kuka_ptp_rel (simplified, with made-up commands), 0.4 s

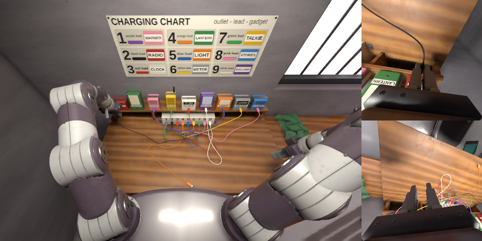R joints 57 22 3 123 30 39 -109, 297 -419 1028, 23 21 -95, -48 87 7, 25. L joints 21 40 24 70 13 30 -32, 576 361 960, 30 0 -95, 1 100 0, 11. Torso joints 753. Base. Head 0 52. Camera 18 0 1622, 61 0 -79, 0 -100 0

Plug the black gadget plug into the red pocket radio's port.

L: PTP_REL {A1 -0.48, A2 1.31, A3 -0.75, A4 -1.45, A5 -1.21, A6 0.49, A7 1.75}
L: GRIP(0.0)
